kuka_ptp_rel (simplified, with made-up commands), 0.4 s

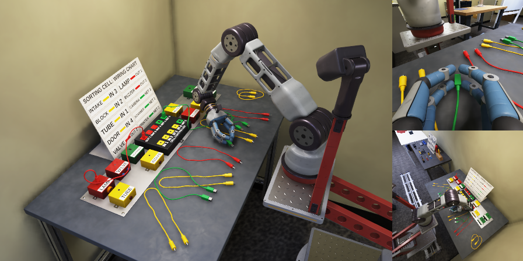R joints 20 51 104 14 90 -83, 638 -59 34, -73 53 -43, 59 81 -1, 4, tips 18 -10 146, 18 10 146, -18 14 147, -18 -14 147. Torso joints 345. Base. Camera 270 1028 930, 35 -72 -60, -91 -42 -2

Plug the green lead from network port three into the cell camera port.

PTP_REL {A1 -0.08, A2 -3.11, A3 0.52, A4 0.08, A5 2.52, A6 0.67}
GRIP(6.7)
SET_middle({middle_x 0.0, middle_y -3.0, middle_z -0.2})
SET_ring({ring_x 0.0, ring_y 2.8, ring_z -0.7})
